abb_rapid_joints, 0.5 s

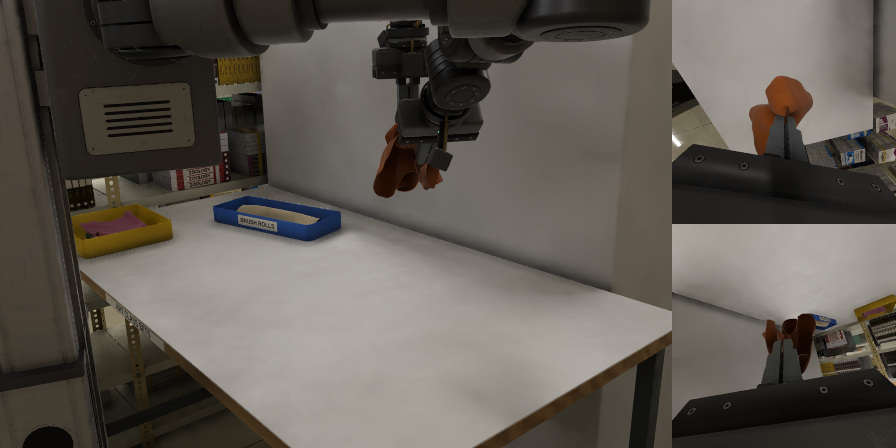R joints 92 39 -102 125 -30 -9 90, 461 -34 317, 15 75 -65, -98 20 0, 2. L joints 116 11 -111 105 -69 21 81, 487 86 351, 0 0 -100, 98 -21 0, 3. Torso joints 858. Base. Camera 22 -938 514, 29 91 -29, 95 -32 -4
T_ROB_R: MoveAbsJ [91.7,38.9,-102.4,124.9,-30.1,-8.9,90.3], vmax, fine, tool0;
T_ROB_R: g_MoveTo 2.0;
T_ROB_L: MoveAbsJ [116.2,11.4,-110.6,105.2,-68.7,21.2,81.1], vmax, fine, tool0;
T_ROB_L: g_MoveTo 3.3;
Set_torso [857.6];
Set_base [0.0,0.0,0.0];

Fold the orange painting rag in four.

T_ROB_R: MoveAbsJ [107.0,31.8,-102.1,124.4,-45.9,0.8,106.9], vmax, fine, tool0;
T_ROB_R: g_MoveTo 0.0;
T_ROB_L: MoveAbsJ [114.0,11.2,-111.6,105.5,-67.8,18.5,81.5], vmax, fine, tool0;
T_ROB_L: g_MoveTo 0.5;
